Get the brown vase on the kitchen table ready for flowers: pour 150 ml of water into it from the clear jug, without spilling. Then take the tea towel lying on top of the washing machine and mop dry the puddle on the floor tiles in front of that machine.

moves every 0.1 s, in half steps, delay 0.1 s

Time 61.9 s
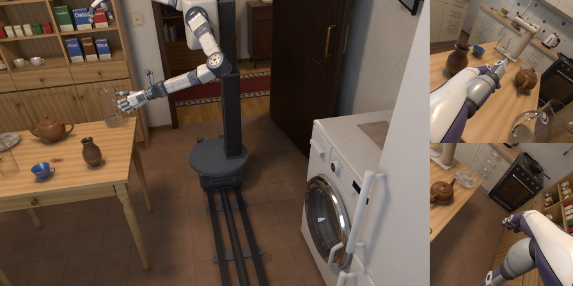C533 R337593713500600500401500487096t515488623i521606624m504606625r487607622l472604602e378568795 L370672626427540556562502579000t564404580i523420605m505416611r487422605l469432591e497628605

L473422572486548512500
L480416586480558508500
L491418595472564502500e460448474
L508430592462568495500e457438474
L523452575452564485500e459436478
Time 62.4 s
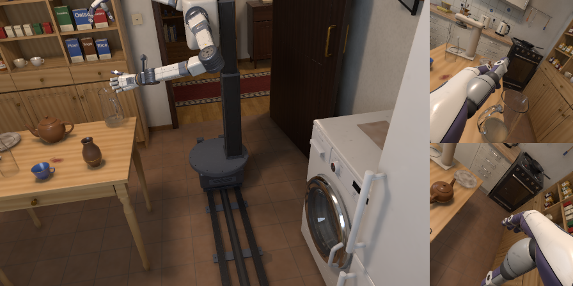C533 R337593713500600500401500487096t515488623i521606624m504606625r487607622l472604602e378568795 L367655646455548575589516543000t564404580i523420605m505416611r487422605l469432591e489619600

L532466548444556479500e460434484
L534478514433542474500e465430487
L530484479427526475500e471424489
L522482452426512477500e477422494
L514474436430500482500e482430497
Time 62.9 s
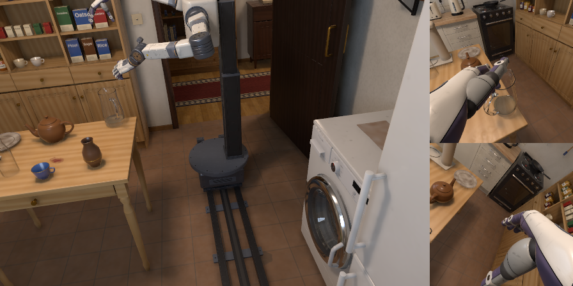C533 R337593713500600500401500487096t515488623i521606624m504606625r487607622l472604602e378568795 L376649650494588547600507500000t564404580i523420605m505416611r487422605l469432591e480602596

L507464429437492489500e490436500
L503462434447488494500e493444503
L501466447461488497500e496458502
L502478467476492500500e498472503
L500488486487496501500e499484502
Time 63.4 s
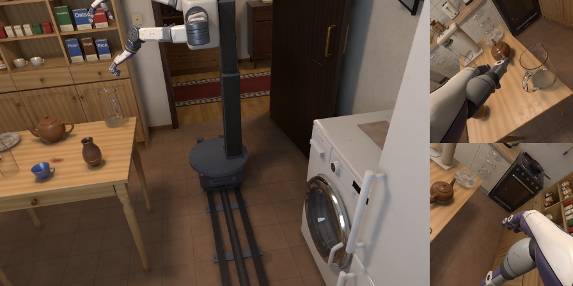C533 R337593713500600500401500487096t515488623i521606624m504606625r487607622l472604602e378568795 L378641632500600502600500507000t564404580i523420605m505416611r487422605l469432591e477587596

Le500496500
hold
hold
hold
B500501503
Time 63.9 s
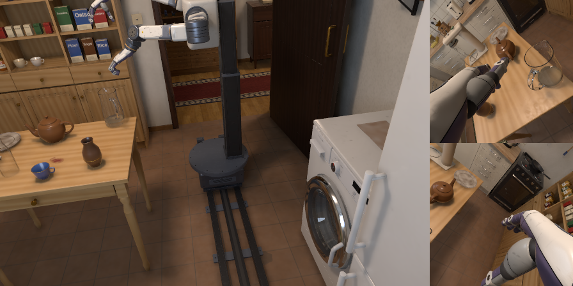C533 R337593713500600500401500487096t515488623i521606624m504606625r487607622l472604602e378568795 L378641632500600500600500508000t564404580i523420605m505416611r487422605l469432591e477586596

B500503508
B500505515
B500507522
B501510528
B501513534
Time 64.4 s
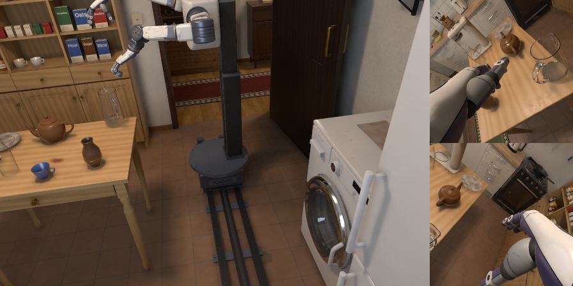C533 R339593703500600500402500482096t515488623i521606624m504606625r487607622l472604602e376568789 L384641624500600500599500513000t564404580i523420605m505416611r487422605l469432591e483586594

B500515541
B501517547
B503520552
B504523557
B505525562
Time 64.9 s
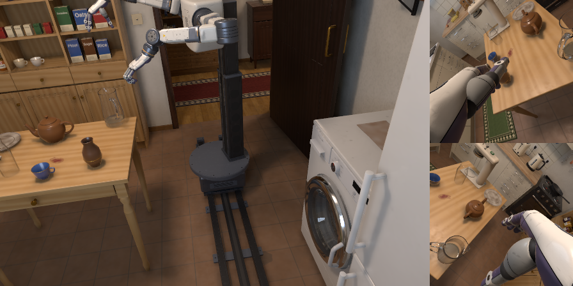C533 R348593670500600500406500465096t515488623i521606624m504606625r487607622l472604602e370568762 L406641599500600500595500530000t564404580i523420605m505416611r487422605l469432591e507586587

B507528567
B509530571
B511531574
B514532576
B517533580
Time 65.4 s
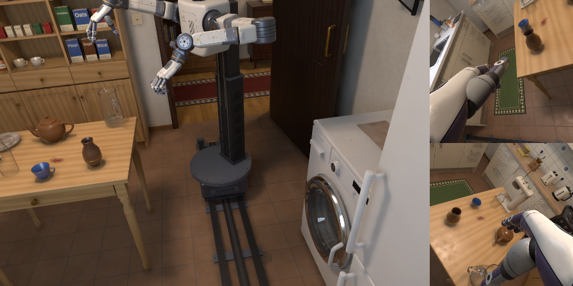C533 R373593614500600500421500439096t515488623i521606624m504606625r487607622l472604602e367568705 L449641564500600500583501557000t564404580i523420605m505416611r487422605l469432591e553587582

B519534581
B521534583
B524532583
B527530585
B528529585
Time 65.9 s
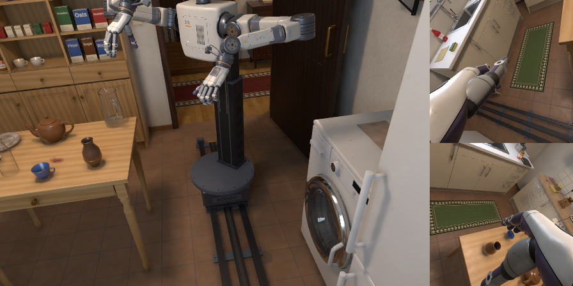C533 R407593566500600500441500419096t515488623i521606624m504606625r487607622l472604602e374568658 L494641539499600500563500577000t564404580i523420605m505416611r487422605l469432591e585587585

B529527582
B531525582
B531522580
B531518578
B530515575
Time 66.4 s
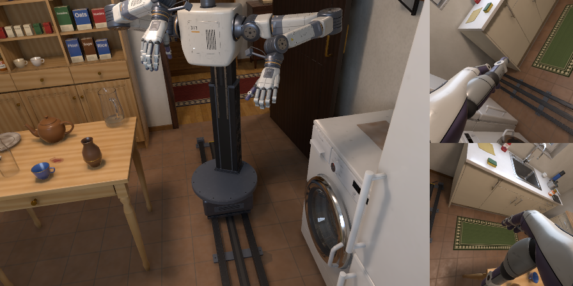C533 R456593522500600500471500404096t515488623i521606624m504606625r487607622l472604602e398568593 L547641526500600500534500594000t564404580i523420605m505416611r487422605l469432591e620587603

B529513572
B527511567
B525509562
L502500501 B523506558
B521504553
